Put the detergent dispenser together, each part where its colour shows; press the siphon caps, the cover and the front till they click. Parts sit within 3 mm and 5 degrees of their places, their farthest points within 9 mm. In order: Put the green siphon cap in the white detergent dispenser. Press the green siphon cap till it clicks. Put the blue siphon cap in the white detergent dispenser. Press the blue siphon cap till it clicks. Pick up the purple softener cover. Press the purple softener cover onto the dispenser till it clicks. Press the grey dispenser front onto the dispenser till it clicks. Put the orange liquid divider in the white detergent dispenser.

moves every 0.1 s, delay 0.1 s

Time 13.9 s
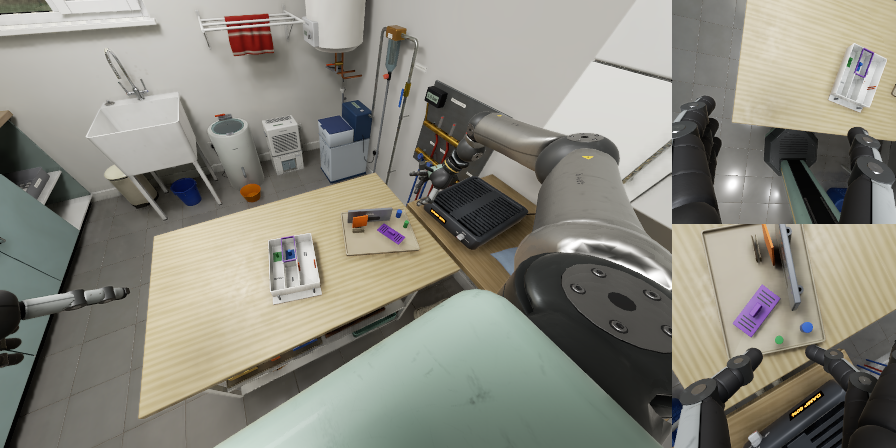C550 R580650411460591507505495600043t500469645i523602629m500530647r477602629e604559334 L399589281492592539587488547126t500576645i523426647m500426647r477426647e365532192 E472550

R500499498500500500500
hold
hold
hold
hold
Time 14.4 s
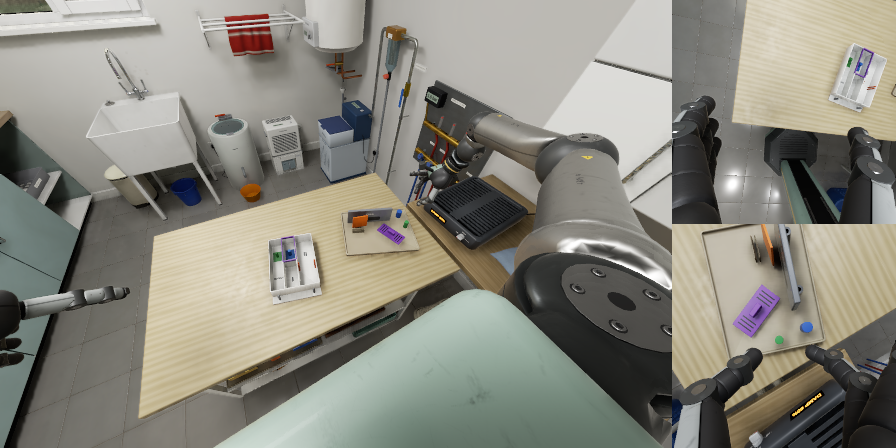C550 R580650411460591507505495600043t500469645i523602629m500530647r477602629e604559334 L399589281492592539587488547126t500576645i523426647m500426647r477426647e365532192 E472550

R498498498
hold
hold
R500501498500503500500
R500503498500507499500
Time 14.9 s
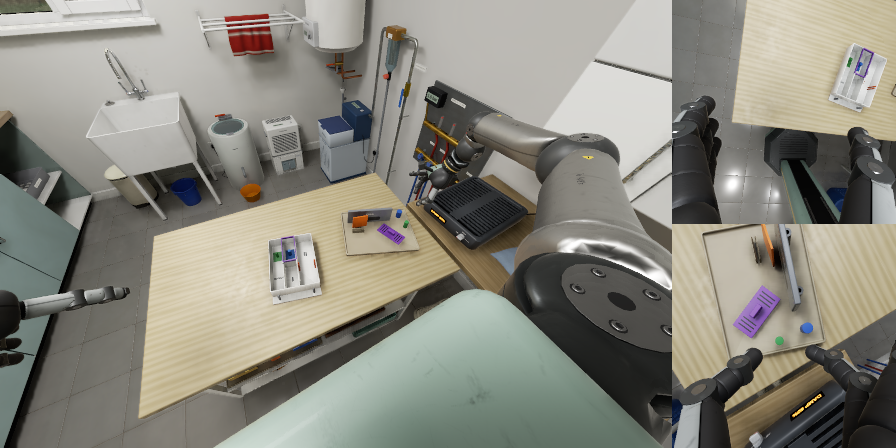C550 R579650411460591507505495600043t500469645i523602629m500530647r477602629e604559334 L399589281492592539587488547126t500576645i523426647m500426647r477426647e365532193 E472550

R500506498500513499500
R500509498500518499500
R500515497500522500500
R499521497501524500500
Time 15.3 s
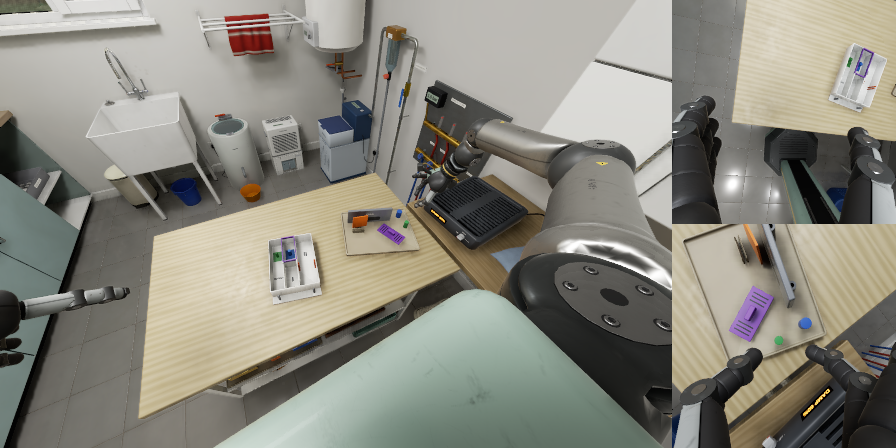C550 R580653410463592513522495597043t500469645i523602629m500530647r477602629e609560329 L399589281492592539587488547126t500576645i523426647m500426647r477426647e365532192 E472550

R499525498501522501500
R499527498501517501500
R499523499501509501500
R499517499
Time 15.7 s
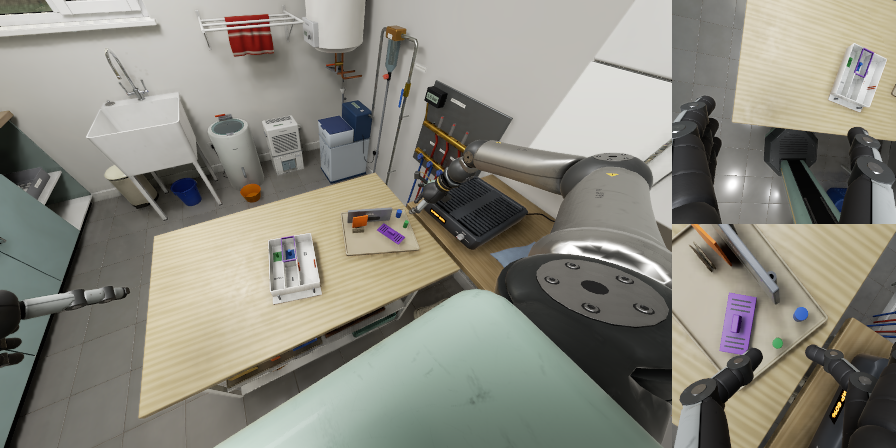C550 R580664410468592524551495586043t500469645i523602629m500530647r477602629e613563325 L398589281492592539587488547126t500576645i523426647m500426647r477426647e365532193 E472550

R500507499501501500500
hold
hold
hold
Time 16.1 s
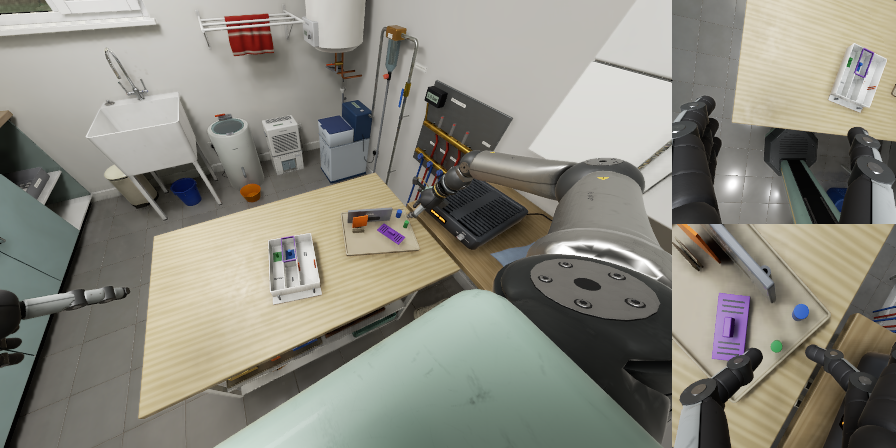C550 R579668410468591526554495584043t500469645i523602629m500530647r477602629e613565325 L399589281492592539587488547126t500576645i523426647m500426647r477426647e365532192 E472550

R499505498
R498511497
R497516497
R497518497
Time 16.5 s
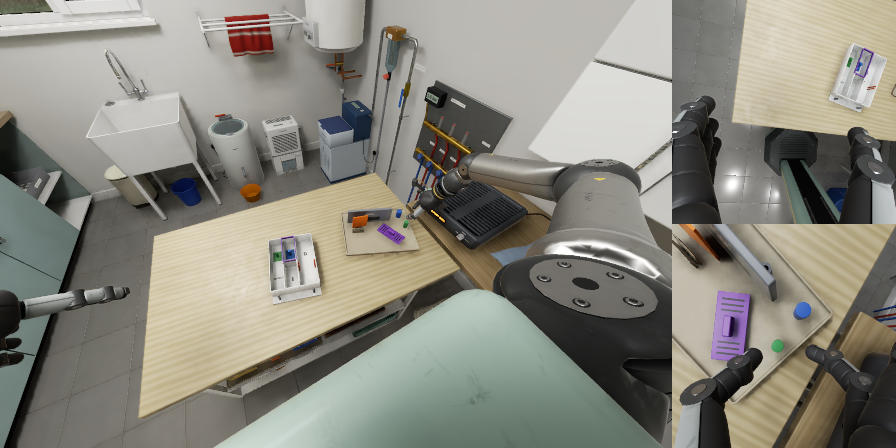C550 R579672410468591526554495584043t500469645i523602629m500530647r477602629e612566326 L398589281492592539587488547126t500576645i523426647m500426647r477426647e365532193 E472550

R496516497500499500500
R497512497
R498506497
hold
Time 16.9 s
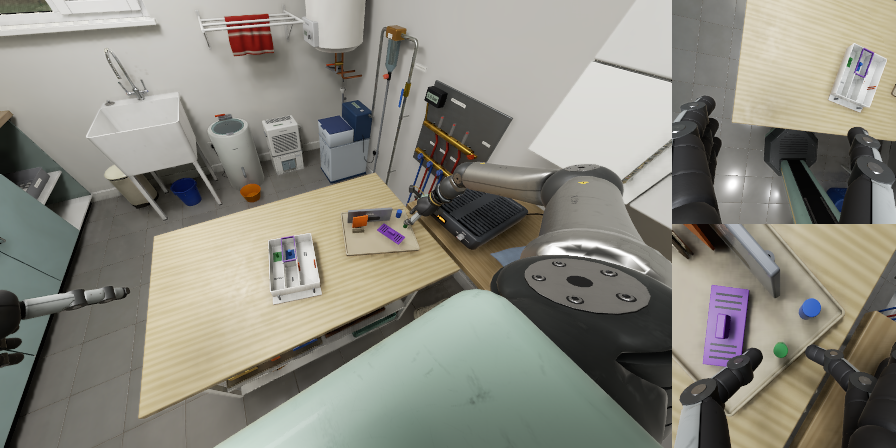C550 R578678409468591526553495584043t500469645i523602629m500530647r477602629e610569327 L398589281492592539587488547126t500576645i523426647m500426647r477426647e365532193 E472550

hold
hold
R499503500t500502500m500498500
R499507500500501500500t500505500m500495500e493502506
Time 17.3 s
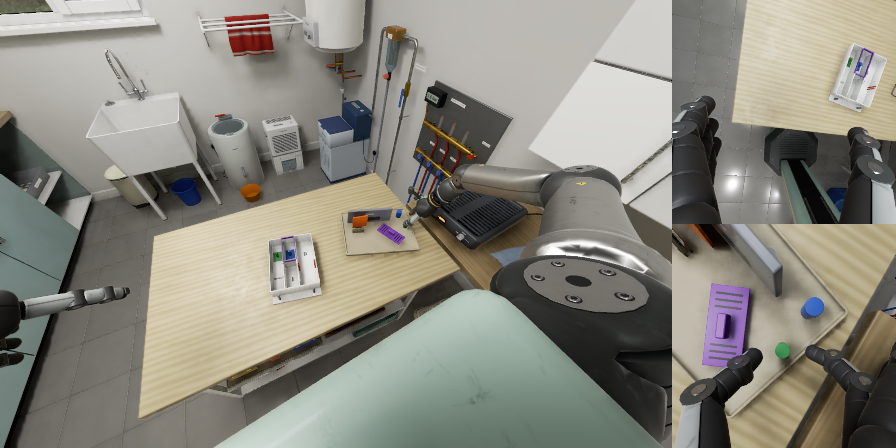C550 R578679409468591526554495584043t500469645i523602629m500530647r477602629e610569327 L398589281492592539587488547126t500576645i523426647m500426647r477426647e365532193 E472550

R499511499e492504506
R499511500t500505500m500495500
R500510499t500505500m500495500
R501506499t500505500m500495500
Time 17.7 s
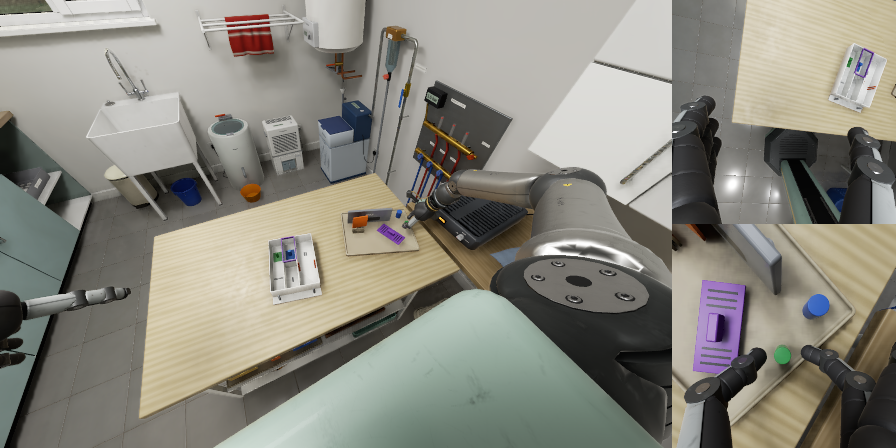C550 R578685409468591526554495584032t500474645i523602629m500524647r477602629e607572329 L399589281492592539587488547126t500576645i523426647m500426647r477426647e365532193 E472550

R500503498t500505500m500495500
Rt500505500m500495500
Rt500505500m500495500
Rt500505500m500495500
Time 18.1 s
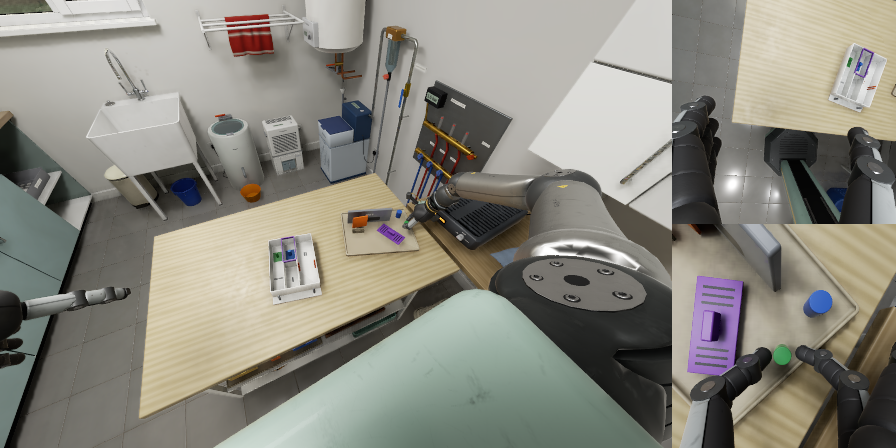C550 R578686409468591526554495584022t500479645i523602629m500519647r477602629e606573329 L399589281492592539587488547126t500576645i523426647m500426647r477426647e365532193 E472550

Rt500505500m500495500
Rt500505500m500495500
Rt500501500m500498500
Rt500505498i500498501m500491496r500498501
